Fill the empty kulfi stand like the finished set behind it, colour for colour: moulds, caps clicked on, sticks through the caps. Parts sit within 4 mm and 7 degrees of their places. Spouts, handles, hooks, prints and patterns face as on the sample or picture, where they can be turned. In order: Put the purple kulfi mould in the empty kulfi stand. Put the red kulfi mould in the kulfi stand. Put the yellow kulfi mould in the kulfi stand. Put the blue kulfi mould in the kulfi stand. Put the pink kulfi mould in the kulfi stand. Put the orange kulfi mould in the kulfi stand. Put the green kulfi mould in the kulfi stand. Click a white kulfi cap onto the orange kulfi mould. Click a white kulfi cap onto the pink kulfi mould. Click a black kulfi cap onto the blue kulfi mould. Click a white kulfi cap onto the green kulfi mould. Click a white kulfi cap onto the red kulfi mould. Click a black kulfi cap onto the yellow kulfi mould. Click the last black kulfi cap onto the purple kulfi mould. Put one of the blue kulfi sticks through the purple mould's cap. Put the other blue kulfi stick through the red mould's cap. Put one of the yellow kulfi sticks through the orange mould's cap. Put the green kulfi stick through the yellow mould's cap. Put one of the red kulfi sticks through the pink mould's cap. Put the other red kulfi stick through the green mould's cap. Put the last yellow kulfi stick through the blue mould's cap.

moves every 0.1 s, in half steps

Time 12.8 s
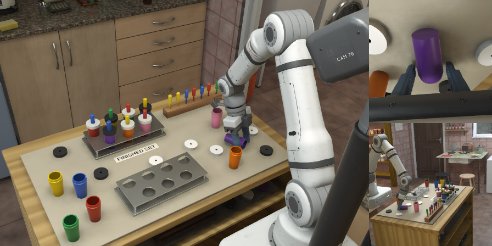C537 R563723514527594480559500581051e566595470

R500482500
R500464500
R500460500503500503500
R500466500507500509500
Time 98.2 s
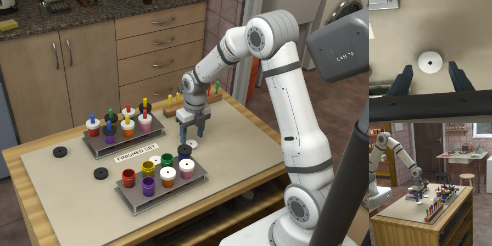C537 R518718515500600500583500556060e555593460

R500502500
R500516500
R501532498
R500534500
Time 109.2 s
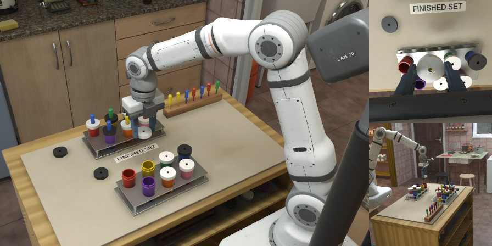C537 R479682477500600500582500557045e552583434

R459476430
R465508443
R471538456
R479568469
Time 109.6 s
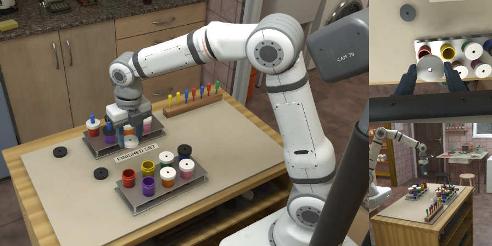C537 R471683464501600500582499557045e548584430

R486584478
R493574489499500502500
R499550497
R500524500
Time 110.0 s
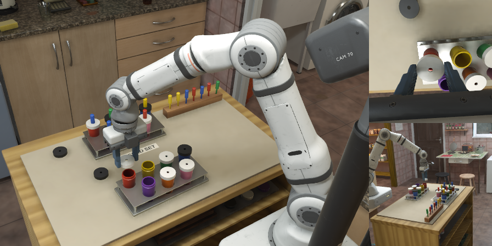C537 R470697461500600500583500557045e542587431

hold
hold
hold
R505512493
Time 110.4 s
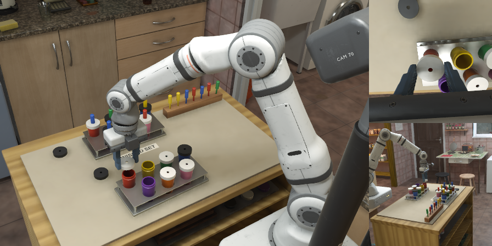C537 R470699461500600500583500556045e541588432

R508524488502500501500
R505530491
R504528495502500501500
R501524498
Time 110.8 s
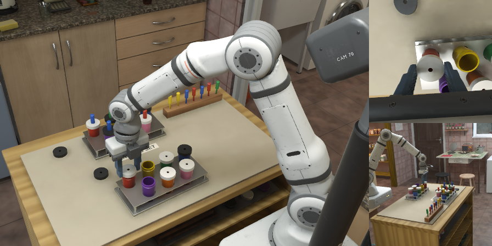C537 R471705459500600501583500556045e540588431

R500516500
R500510500
R502508501500500500510
R502504501500500500507
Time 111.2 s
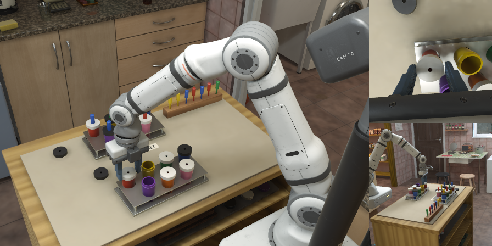C537 R471707459499600501583500557052e538589432

R500502500
hold
hold
hold
R502486501
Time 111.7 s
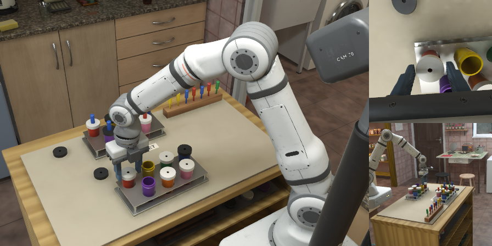C537 R471707459499600501582500557052e538589432

R500474500
R500476500498500499500
hold
R499498502
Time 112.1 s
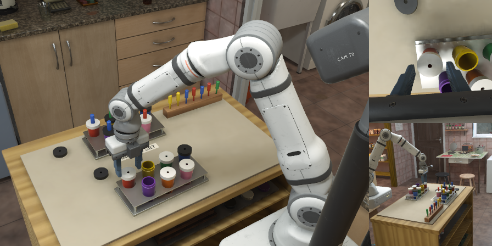C537 R471703459500600500582500557052e540588431

hold
R500498500500500500478
hold
hold
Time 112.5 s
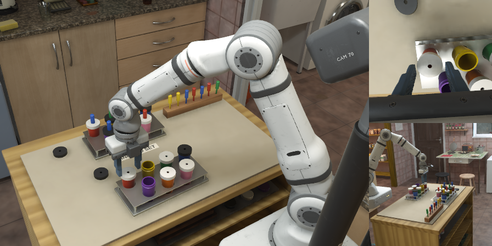C537 R471703460500600500582500557045e540588432

hold
hold
hold
R501504498
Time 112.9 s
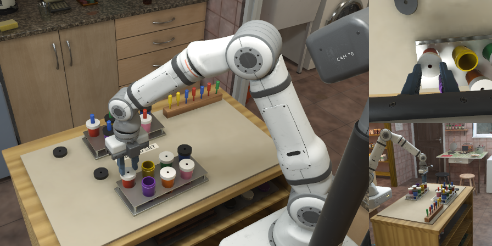C537 R471703460500600500582500557030e540588432

R501510498
R500514500
R500518500
R502522501
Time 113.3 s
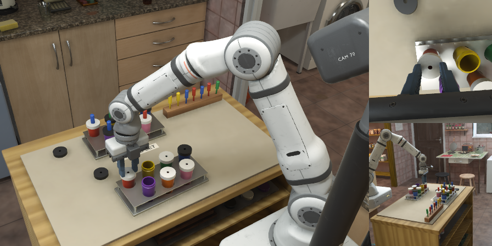C537 R471705459499600500582500557030e539589432

R502528501
R500530500
hold
hold
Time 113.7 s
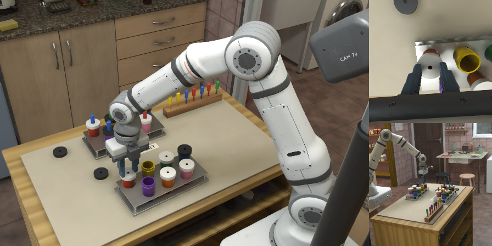C537 R471705459499600501582500557030e539589432

R502512501
R499496502
R494486506
R483480513
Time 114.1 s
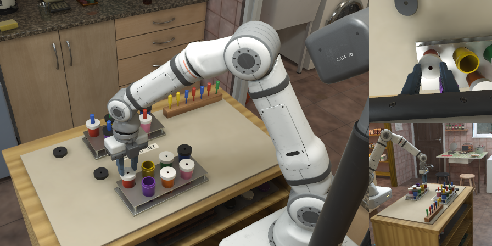C537 R470703460500600500582500557030e539589432

R457486527501498503500
R432498544503496503530
R414508557507494505500
R409514561509492505500
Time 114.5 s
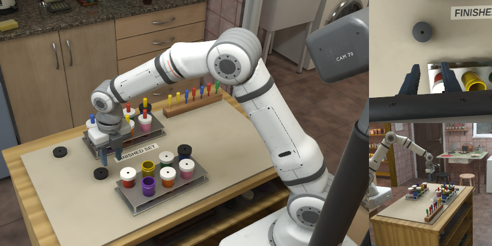C537 R455703470497600503580500559040e531595436

R407518561508492507500
R407522561508492507500
R407524561510490508500
R407524561510490508500
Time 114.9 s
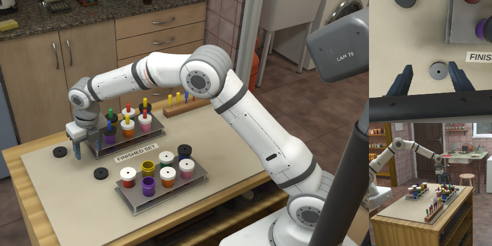C537 R435708483493599509576500565060e518608443

R407526561507492509500
R407526561507492509500
R409526559508492507500
R416526553507494505500
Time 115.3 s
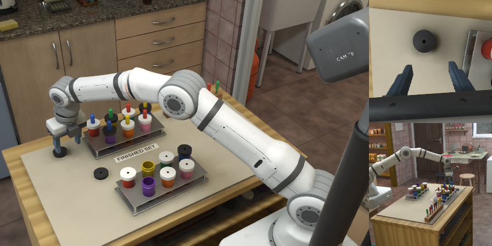C537 R418713495488598513573500568060e506628449

R439526540505496504500
R464522525
R484510509
R495504502501500503500
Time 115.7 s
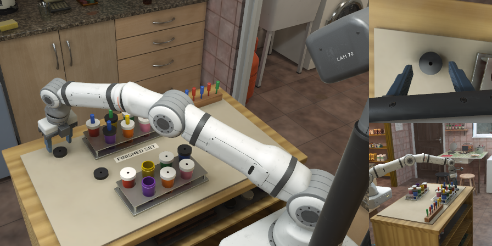C537 R408718501486598514572500570060e500645453

hold
hold
R499518502
R497536501
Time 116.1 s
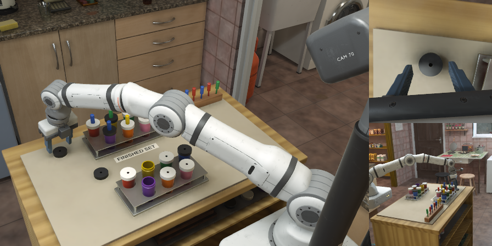C537 R408720501485598515572500570060e500645453

R499538502
R500526500500500500460
R500514500500500500460
R500506500500500500460
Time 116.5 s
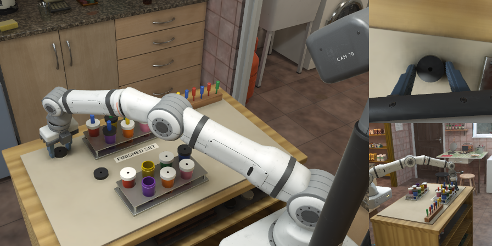C537 R408725501486598515572500570046e499648453

R500502500500500500460
R502500501500500500490
R500500500500500500490
R500500500500500500490
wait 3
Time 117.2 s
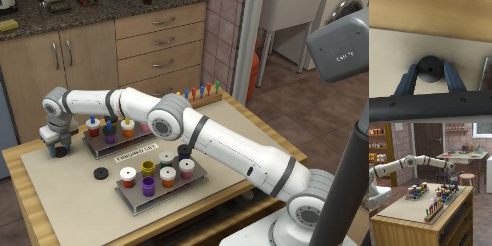C537 R408726501486598515572500570044e499648453

R503482497
R510464495
R530448487500502500500
R554446479500504500500
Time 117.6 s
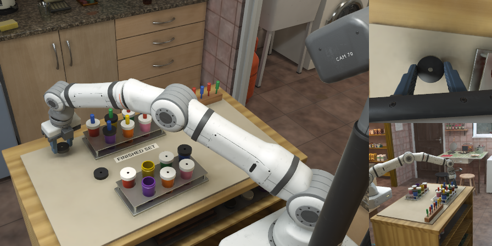C537 R412718499486598515572500569044e502640452

R576448470500504500500
R591456464500506500500
R598464462500508500500
R601468461499508497500
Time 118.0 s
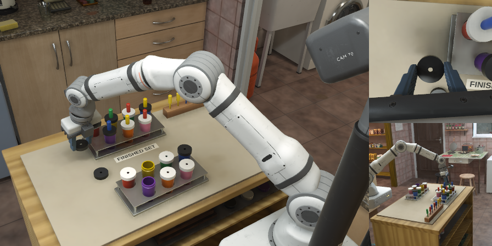C537 R432709492485598516575501566044e515614447

R601470459499508497500
R601472459499508497500
R601474459499508497500
R601476461500508500500
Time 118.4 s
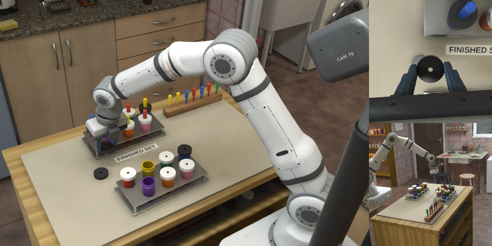C537 R453703483487598517579500561044e530597440

R601478461500506500500
R601478459499506497500
R599482460499506497500
R592488462499506497500
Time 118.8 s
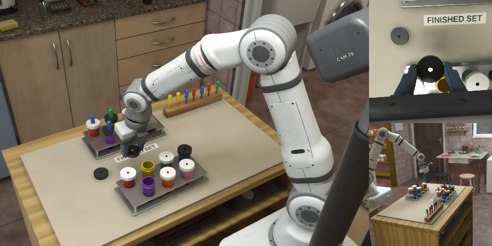C537 R475698474487598517582500558044e547585432

R571494472
R546498482
R522502491
R505502498500500500500
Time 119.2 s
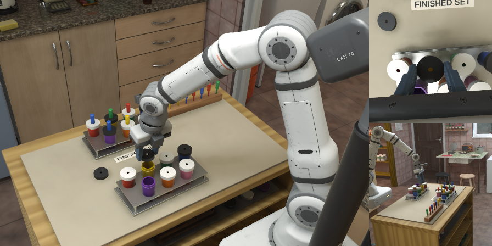C537 R483698471488598517582500557044e555581429

hold
hold
R504512495
R506524489
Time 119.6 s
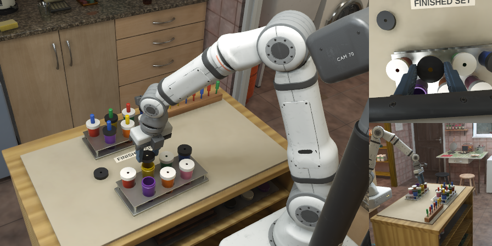C537 R484700470488598517582500557044e554581429

R506528489
R502526494
R501522498
R500518500
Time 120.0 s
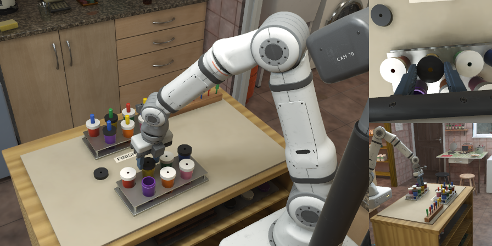C537 R484705469488598517582500557044e552583430

R500512500
R500506500499500502510
R500502500499500502508
hold
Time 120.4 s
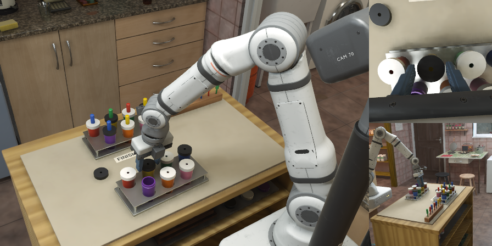C537 R484707469487598517582501557054e551583430

hold
hold
hold
R500488500
R500478500499500497500
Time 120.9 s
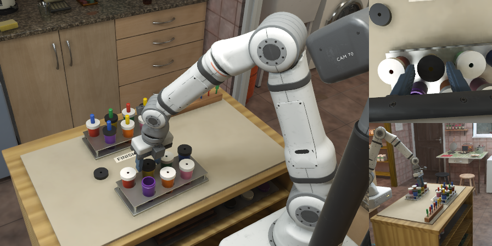C537 R484706469488598517582501557052e551583430

R502480501490500492500
R502490501481502487500
R499498502478500484500
R498498499480500485500
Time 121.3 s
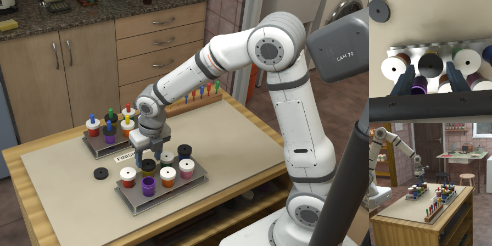C537 R484703469496600506583500556052e550584432

R501500498486500491500
R501502498
R503504499
hold
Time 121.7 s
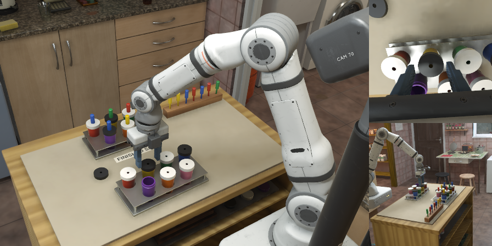C537 R484703469500600500583500556052e548585434

hold
R500500500500500500478
hold
hold
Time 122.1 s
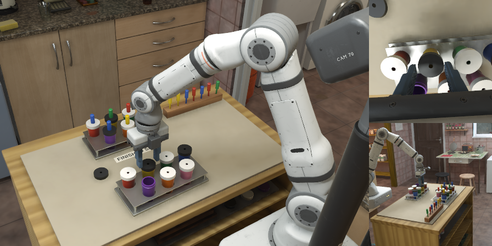C537 R484704469500600500583500556042e548585434

hold
hold
hold
hold
R500506500
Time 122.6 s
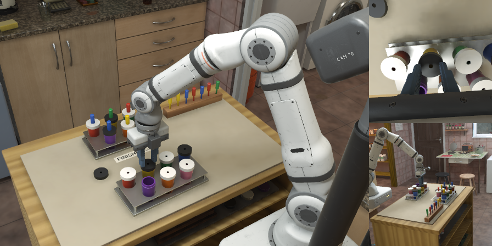C537 R484704469500600500583500556030e548585434

R500512500
R500516500
R500518500
R500526500
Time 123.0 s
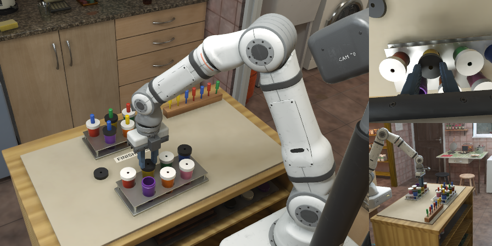C537 R484705469499600500583501556030e547586435

R500532500
R500532500
hold
hold
R500512500
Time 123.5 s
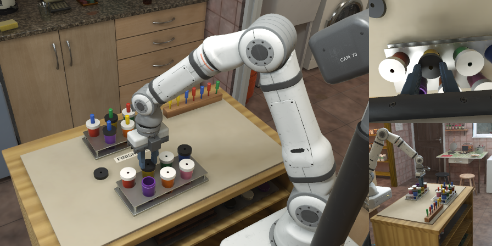C537 R484705469499600500583500556031e546586435

R497494501
R491476501
R482462504
R457468508
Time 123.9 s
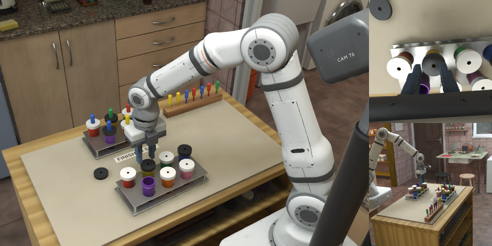C537 R481700470500600500583500556030e547585434

R429488515500500500530
R409508519
R402522521
R402534521
